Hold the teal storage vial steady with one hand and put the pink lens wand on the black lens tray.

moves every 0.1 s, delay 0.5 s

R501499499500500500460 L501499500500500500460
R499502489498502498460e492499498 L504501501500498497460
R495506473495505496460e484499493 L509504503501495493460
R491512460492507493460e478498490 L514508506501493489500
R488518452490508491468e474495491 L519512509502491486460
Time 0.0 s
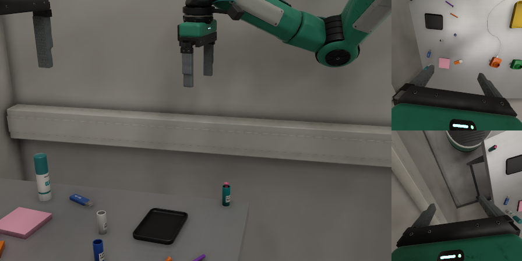C519 R497561496500600500464500407110e580542518 L433536399501600500463500407110e467468314

R489523455489510490500e477494493 L526518513502489484460
R492526461489511490500e482495494 L533522517502489484460
R496526469489510491500e487496496 L538525520502489484477
R500525476488510491500e492496499 L540526521502489484500
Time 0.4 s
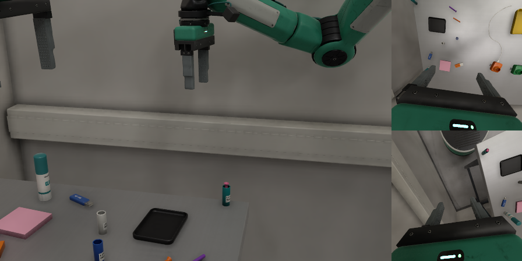C519 R495563489505600494459497409055e578542517 L436538400508600501468503405093e466469315

R504523481488511490500e497500497 L541527521502489484500
R507522484489511490500e501507491 L540528521502489484500
R511521484489510491500 L540529521502490484500
R513519486489510491500 L540529520502490484500
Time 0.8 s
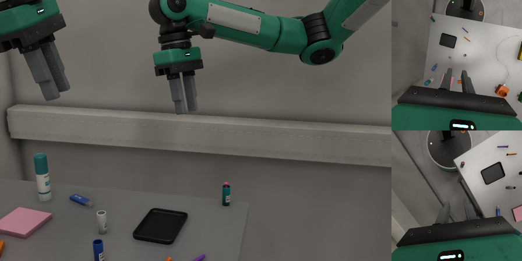C519 R491574470518596478445491417034e568540514 L447546407530595507485512402020e466476318

R515517488489511490500 L539530520502489484500
R516515489489511490500 L538530520502489484500
R516513490489510490500 L538531520502489484500
R516512490489510490500 L537532520502489484500
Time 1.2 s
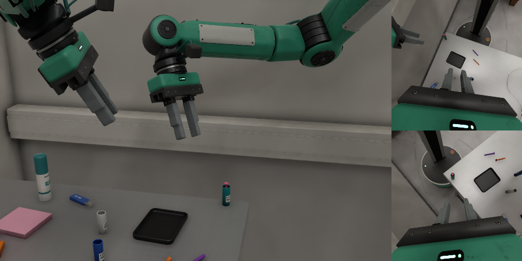C519 R492584462527587459431488428034e567540512 L464559416550585516505515401020e466487322

R516510491489510490500 L535533519502489484500
R516509493489510490500 L532532517502489484500e517536510
R514506493489510491500 L527530514502489484500
R512503493489510491500 L521526512502489485500
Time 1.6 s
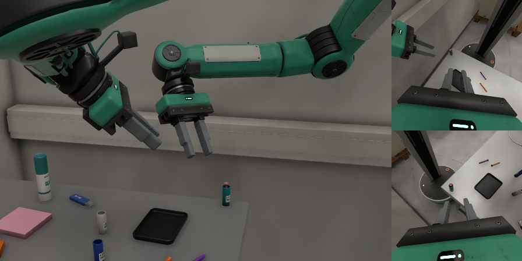C519 R499591457531574441419488442034e573546508 L480572425566570527524514404020e470502326

R509500494490509491500 L515521508502490486500
R506499495492507492500 L510516505502492489500
R504498497495505495500 L505510502501494493500
R502498498 L502504501501497497500
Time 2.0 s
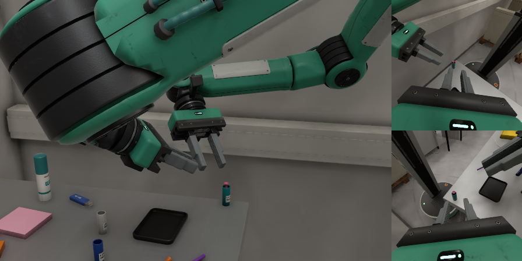C519 R505596453531558425410493457034e580551504 L495586433576552540542508410020e476518330

R501499499499501500500 L502501500500499499500
R501499499
L501499500500500500500
hold
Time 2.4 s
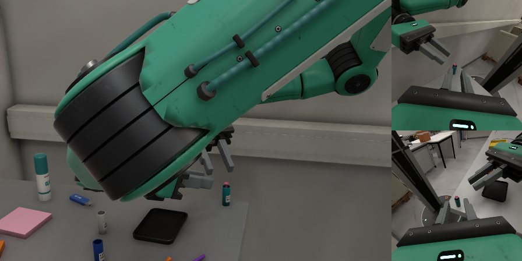C519 R508596451528544414405500469034e585555501 L500595437578536552555501416020e484530332

hold
hold
hold
R502499499 L501498499
hold
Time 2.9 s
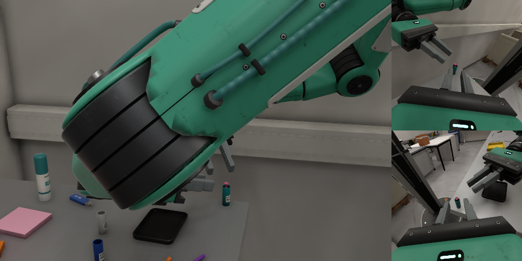C519 R508596451527542413404500470034e586555501 L500596437578534553556500417020e486532332

L501499499
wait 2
R501505495 L505500504
R503512490 L509501508
R504519486500500499500 L513503511
R505522486 L515504511
R504519488 L513504508
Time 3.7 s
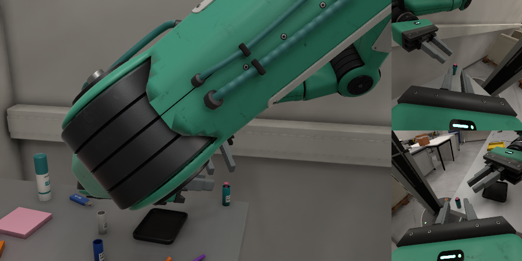C519 R509596451527542413404500470034e586555501 L501596437578534553556500417020e486532332

R503512492 L510502505
R502506496 L506501503
hold
R501500499
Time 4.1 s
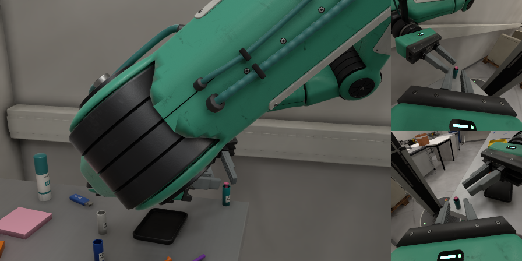C519 R510602446527542413404500470034e586557498 L504597441578534553556500417020e486533334

hold
hold
R501499499500500500477 L505499502
L508500504
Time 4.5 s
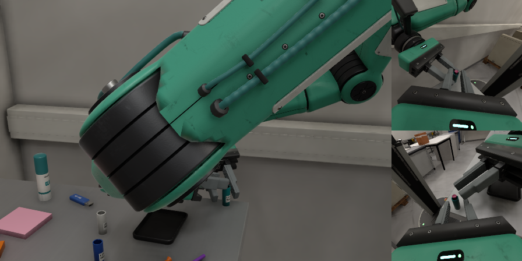C519 R511607444527542413404501470034e585558495 L508598443578534553556500417020e488535336

L509501505
L508501505
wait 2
L501499499
hold
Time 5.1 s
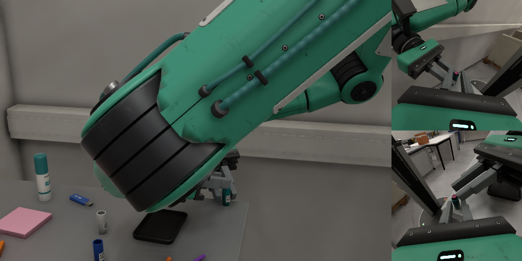C519 R511607443527542413404501470015e586558495 L509599444578534553556500417020e488535336

L501499499500501500487
hold
L501499500
hold
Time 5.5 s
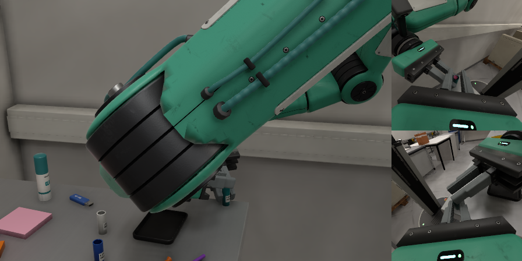C519 R511607443527542413404501470015e586558495 L511599445578534553556500417020e489536337

L501498500
L501495500500499500497
L501491499
L500487499
L500483499
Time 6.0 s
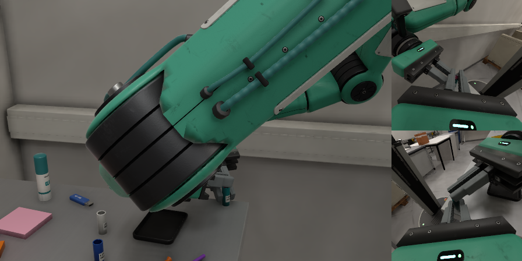C519 R511607443527542413404501470015e586558495 L511599445578534552556500417008e488536338

L501482499e492490497
L502483499
L501484499
L501486499
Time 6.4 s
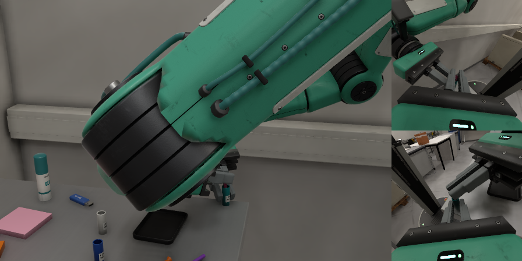C519 R511607443527542413404501470015e586558495 L511597445578534553556500417008e488535337

L501491500
hold
hold
hold
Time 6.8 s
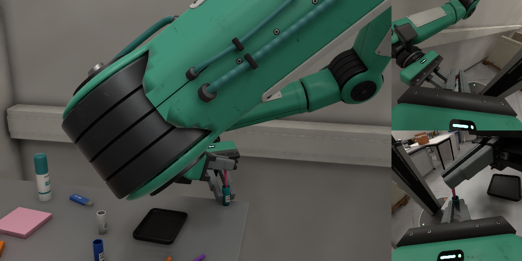C519 R511607443527542413404501470015e586558495 L511589445578534553556500417008e485531334

L496499497497500504500
L491498494493498509500
L485498490490497512500
L482499487489497514500
L479500486488496514500
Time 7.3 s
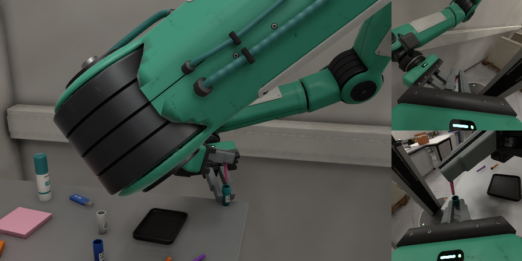C519 R511607443527542413404501470015e586558495 L511587445578534553556500417008e484530333

L479501486487496514500
L479503486487496515500
L479505486487497515500
L479507486487497515500e486467512
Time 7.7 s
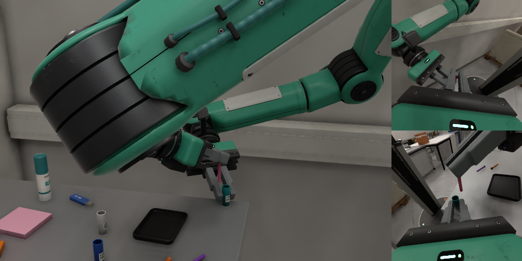C519 R511607443527542413404501470015e586558495 L507586443572547551558498419008e479523331

L479509487487496515500
L481511487487496515500
R501499500 L483514488487497515500
L484518490488497515500
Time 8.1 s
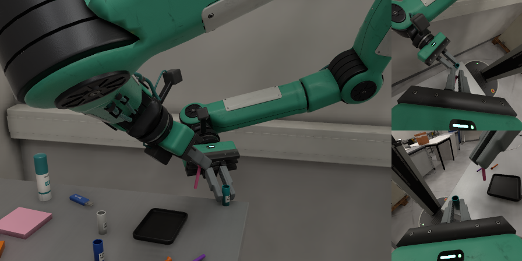C519 R511607443527542413404501470015e586558495 L498587437557570544564497423008e472509330

L487521491488496515500
L490523494487496515500
L493524496487496514500
L497523499489497513500
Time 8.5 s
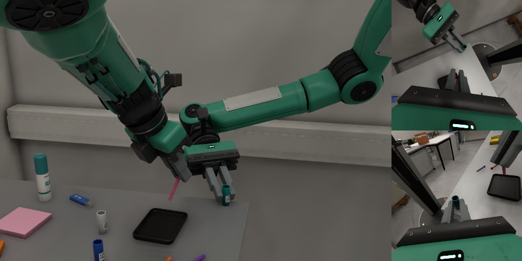C519 R511607443527542413404501470015e586558495 L489592431537588531568496427008e467496335

L500520500492498510500e507513526
L501514500495498506500e506516511
L502509499e504515501
L501504499e502509498
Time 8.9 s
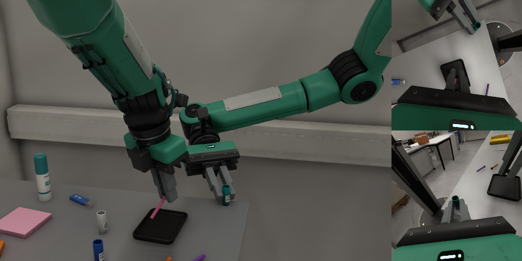C519 R511607443527542413404501470015e586558495 L483601428516598514573498431008e466491346

hold
hold
R501499500500500500519 L501500499500500500509
hold
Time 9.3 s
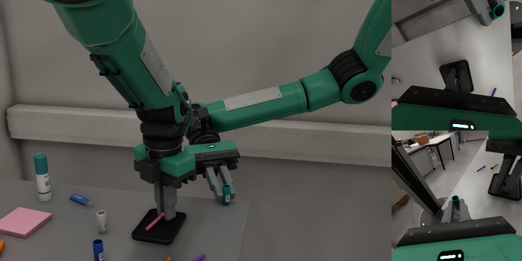C519 R511607444527542413404500470015e586558495 L482609428501600502575500434008e468495357

hold
hold
L501498500
R500495502 L501493499
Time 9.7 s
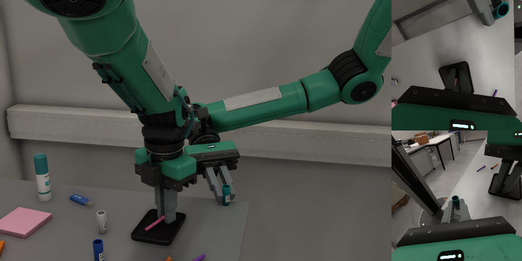C519 R511607443527542413404501470015e586558495 L482611428501600501576500435008e469497356

R499489506 L501487499
R497483510 L501480499
R497480513 L501476499
R496478514 L500473499
R496478514 L501473499
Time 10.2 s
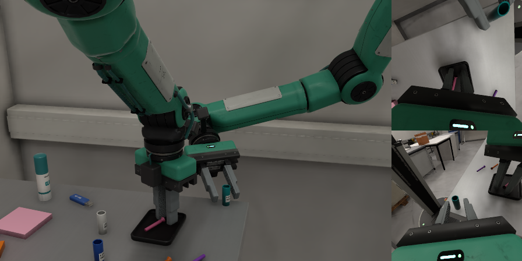C519 R511607444527542413404501470034e586558495 L482611428501600501576500435017e469497356

R496477514 L501472499
R496478514 L501473499
R497480514 L501475499
R497482512 L501479499
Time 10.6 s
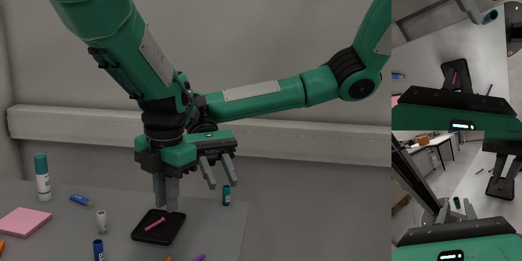C519 R509601448527542413404501470034e586557499 L482603428501600501576500435017e467492354

R499489507 L501487499
hold
hold
hold
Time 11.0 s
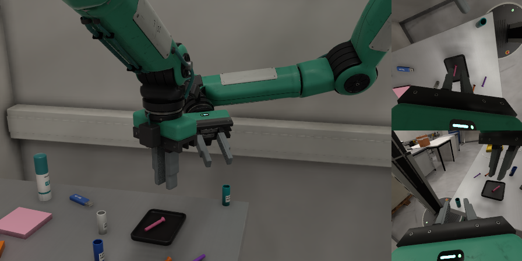C519 R507592454527542413404501470034e585554503 L482591428501600502576500435017e465485351

hold
hold
hold
hold
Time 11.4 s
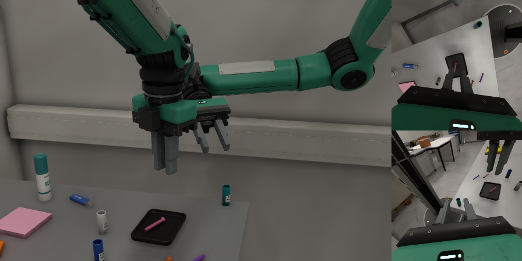C519 R506587458527542413404501470034e584553505 L482586428501600502576500435017e465481350

hold
hold
hold
hold
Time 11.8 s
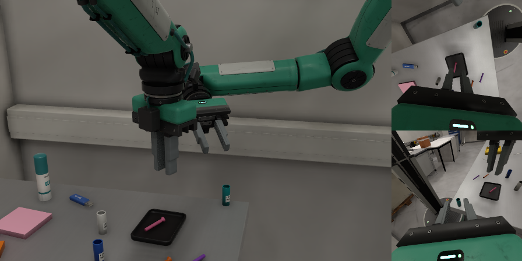C519 R506587458527542413404501470034e584553505 L482586428501600501576500435017e465481350

hold
hold
hold
hold
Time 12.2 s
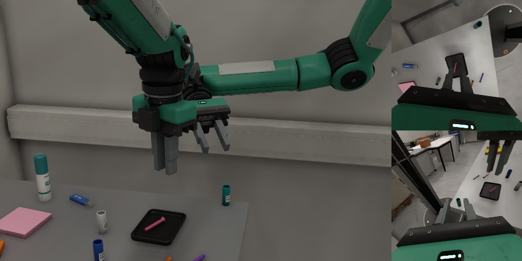C519 R506587458527542413404501470034e584553505 L482586428501600501576500435017e465481350

done
